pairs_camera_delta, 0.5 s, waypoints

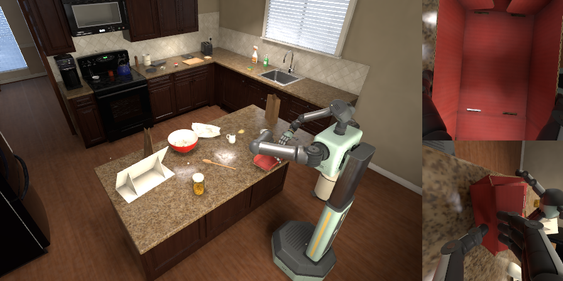R 630 49 2180, -56 82 -9, -43 -39 -82, 14, tips 0 -16 144, 23 15 146, 0 16 147, -23 16 146. L 506 145 2102, 22 60 77, 70 45 -55, 126, tips 0 101 125, 23 -97 132, 0 -101 129, -23 -104 127. Base. Camera 2303, 0 -81 -59

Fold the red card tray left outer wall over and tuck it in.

R: position x=+4 y=+35 z=-15 rotation rx=+16.3 ry=+9.4 rz=-13.4 grip=+5 thumb thumb_x=+0 thumb_y=-2 thumb_z=+1 index index_x=+0 index_y=+1 index_z=+0 middle middle_x=+0 middle_y=+2 middle_z=+1 ring ring_x=+0 ring_y=+3 ring_z=+0 | L: position x=+3 y=+8 z=+1 rotation rx=-1.1 ry=+0.7 rz=-1.5 thumb thumb_x=+0 thumb_y=-2 thumb_z=+3 index index_x=+0 index_y=+1 index_z=+1 middle middle_x=+0 middle_y=+1 middle_z=+1 ring ring_x=+0 ring_y=+3 ring_z=+2 | base forward=+0 left=+0 turn_left=+0.0
